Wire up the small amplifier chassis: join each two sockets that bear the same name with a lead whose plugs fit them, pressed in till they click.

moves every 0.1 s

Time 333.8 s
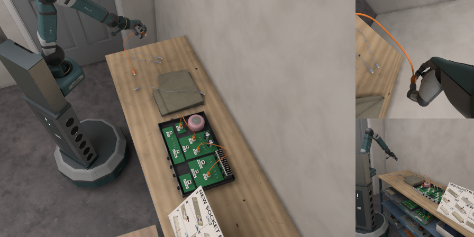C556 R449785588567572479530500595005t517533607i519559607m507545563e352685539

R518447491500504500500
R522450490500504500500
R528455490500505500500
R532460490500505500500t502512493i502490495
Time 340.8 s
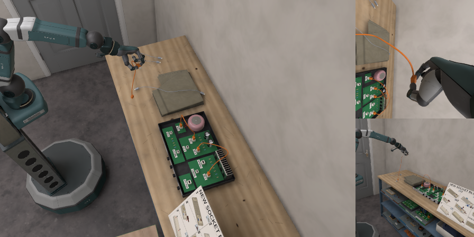C556 R454743481551571451569500572005t517533607i519560607m507546562e322686478

R501500498 B519500459
B524499448
B528499437
B531499431
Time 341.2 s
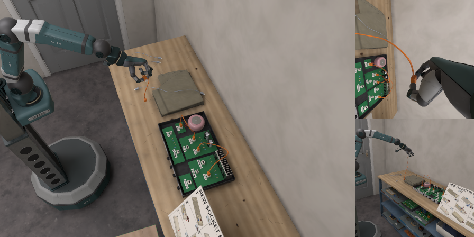C556 R462743460542571444580500560005t517533607i519560607m507546562e331686479

R501500499 B533498426
B535498422
B535498422
B534498426
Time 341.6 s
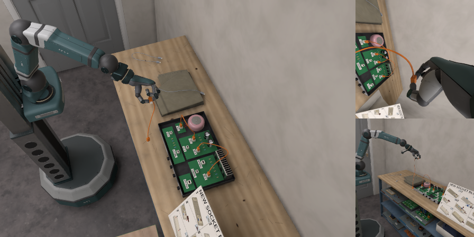C556 R469743429528571436591500541005t517533607i519560607m507546562e345686477

R499500500 B531498431
B527498439
B522499449
R499499500 B517499463
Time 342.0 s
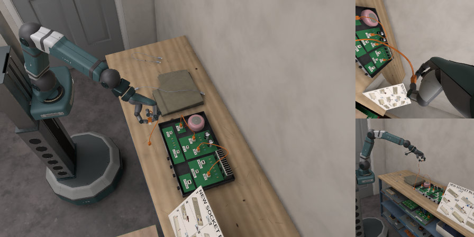C556 R468743404517571432597500525005t517533607i519560607m507546562e355686472

R499499501 B511499476
R500499501 B505500489
R500499501
hold
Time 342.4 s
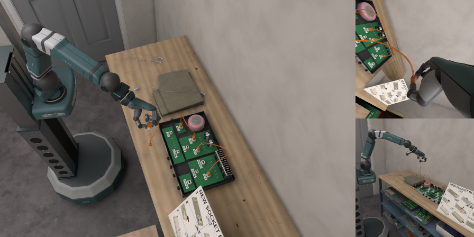C556 R468743400515571432598500522005t517533607i519560607m507546562e357686471

hold
hold
hold
hold
